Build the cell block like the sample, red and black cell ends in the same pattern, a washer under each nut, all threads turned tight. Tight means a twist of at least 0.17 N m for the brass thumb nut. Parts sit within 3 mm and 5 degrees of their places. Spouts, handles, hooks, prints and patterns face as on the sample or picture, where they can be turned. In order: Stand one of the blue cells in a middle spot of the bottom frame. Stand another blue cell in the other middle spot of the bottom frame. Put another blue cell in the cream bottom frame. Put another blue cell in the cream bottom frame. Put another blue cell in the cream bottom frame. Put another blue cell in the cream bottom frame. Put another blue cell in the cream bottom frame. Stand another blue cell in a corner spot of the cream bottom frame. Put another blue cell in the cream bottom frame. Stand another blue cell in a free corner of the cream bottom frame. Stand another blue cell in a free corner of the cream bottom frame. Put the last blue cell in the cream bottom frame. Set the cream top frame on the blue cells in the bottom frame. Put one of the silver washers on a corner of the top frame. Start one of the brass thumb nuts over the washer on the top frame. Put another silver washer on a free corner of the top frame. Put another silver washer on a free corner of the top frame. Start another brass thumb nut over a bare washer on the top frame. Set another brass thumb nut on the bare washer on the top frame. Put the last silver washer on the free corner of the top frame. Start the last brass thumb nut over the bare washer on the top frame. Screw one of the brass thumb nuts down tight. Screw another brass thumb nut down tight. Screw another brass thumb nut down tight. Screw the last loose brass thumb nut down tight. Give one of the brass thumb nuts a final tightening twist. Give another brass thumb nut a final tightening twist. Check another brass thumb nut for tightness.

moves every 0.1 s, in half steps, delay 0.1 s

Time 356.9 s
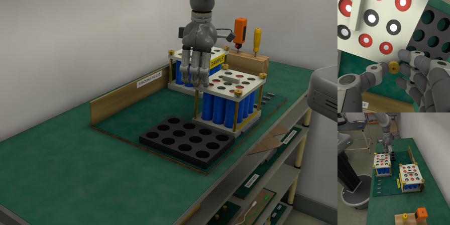C527 R525612531500600500460500408019t500479675i530515676m500521678r470515676e576472484

R499500497500618500500i500498500
R497500498500618500500t500510497i500499500e470510461
R497498498500618500500t500508497i500501500m500493498
R497498498500618500500t500506498m500494499r500501501
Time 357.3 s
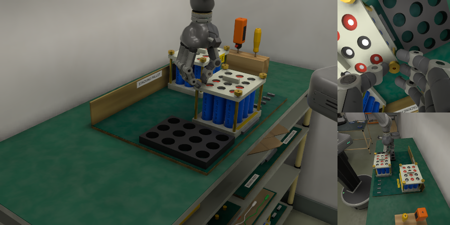C527 R525612531500600500401500484019t500479676i530513676m500521678r470514676e569474475

R496500500500618500500t500505498i500502501m500495499r500502501e468516460
R497500501500618500500i500502501m500494499
R497500501500616500500t500505498
R499500502500618500500m500495498r500501500e465524458
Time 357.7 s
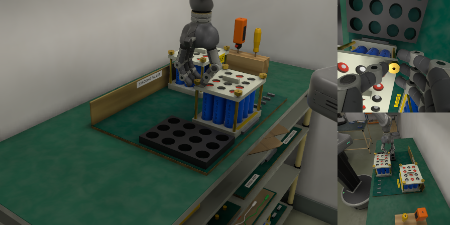C527 R525612531500600500425500566019t500478676i530515677m500520678r470515677e563477467

R499500502500618500500t500505498i500501500
R497500501500616500500
R499500502500616500500e466534456
R501498503500616500500t500506498m500494498
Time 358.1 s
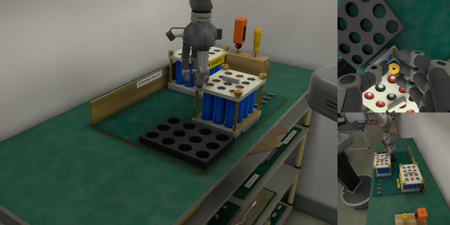C527 R525612531500600499493501600019t500478676i530516677m500520678r470516677e557482461

R501498503501616498500t500507498i500499500r500499500
R502500501501616498500t500508498e462546454
R502500501502616501500
R502500501502616501500
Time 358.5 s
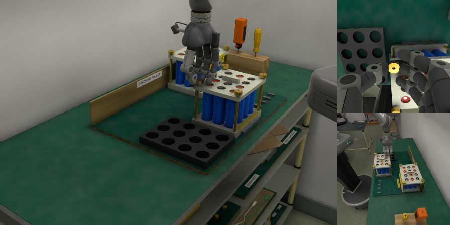C527 R525612531500600500580500560019t500478676i530516677m500520678r470515677e548494448

R503498502500616500500t500506498e467560462
R503500502498616499500t500505498m500495499r500501500
R503500499500616500500t500504498i500501500
R503500499500616500500t500504499m500496499
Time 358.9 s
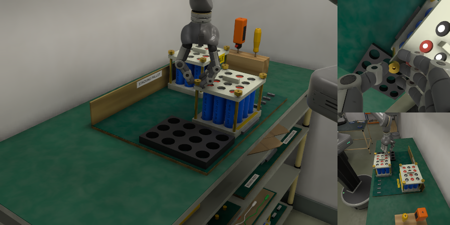C527 R525612531500600500597500475019t500478676i530515677m500521678r470516677e541507440

R503500499500616500500m500495499
R503500499498608499500t500503499m500497499e477568480
R503500499498588499500t500501500m500499500
R503500499500564500500t500499500m500502500r500501500
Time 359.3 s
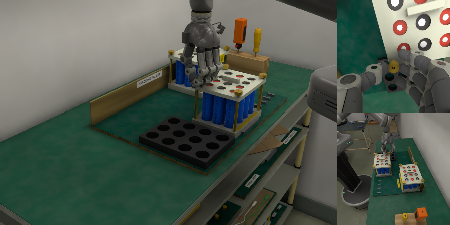C527 R525611531500600500550500414020t500477676i530516677m500520678r470516677e536520435

R503500499500532500500t500498500i500502500m500503500r500503500
Rt500497499i500504500m500505500r500504500
Rt500495499i500507500m500506500r500507500
R500500500500500500500i500507501m500504500r500507501
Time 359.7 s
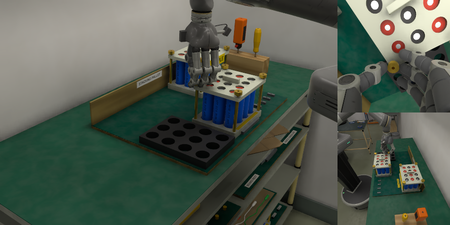C527 R525611531500600500538500407027t500474676i530520677m500525678r470520677e536523435

Rt500497500i500506501
Rt500499500
R502500501500492500500
R502500501500468500500r500501500
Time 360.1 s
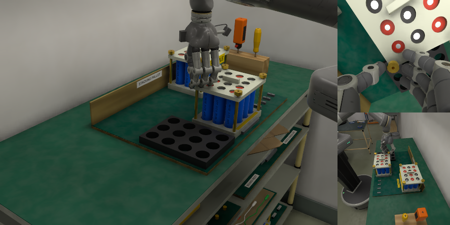C527 R525611531500600500539500408032t500472676i530525678m500527678r470525678e536522435

R502500501500438500500i500501500
R502500501500410500500
R500500500500392500500
R500498500500386500500
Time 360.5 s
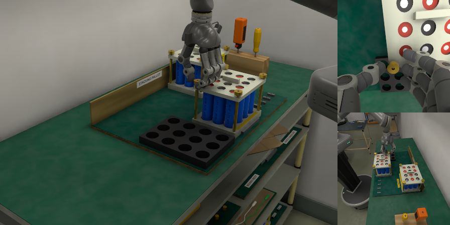C527 R525612531500600500580500440032t500472676i530526678m500527678r470525678e538515437

R500498500500384500500e525440529
R501498503500384500500
R501498503500384500500
R499498502500384500500
